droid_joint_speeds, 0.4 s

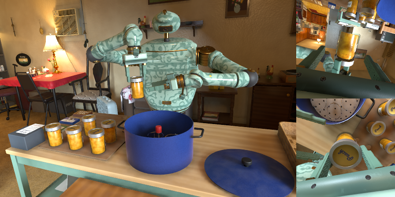R joints 109 26 -75 98 153 -136 -90, 468 -97 1092, -1 1 -100, 59 -81 -1, 70. L joints 74 45 -73 117 125 -27 -39, 455 -19 1050, 9 -98 -17, 100 9 1, 96. Torso joints 277. Base. Camera 1424 200 1282, -93 -24 -28, -23 97 -5

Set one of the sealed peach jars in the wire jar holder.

[0.01, -0.10, 0.00, -0.05, 0.01, -0.02, -0.06, 0.48, 0.00, 0.00, 0.00, 0.00, 0.01, 0.00, 0.00, 0.13, 0.000, 0.000, 0.000, 0.000]
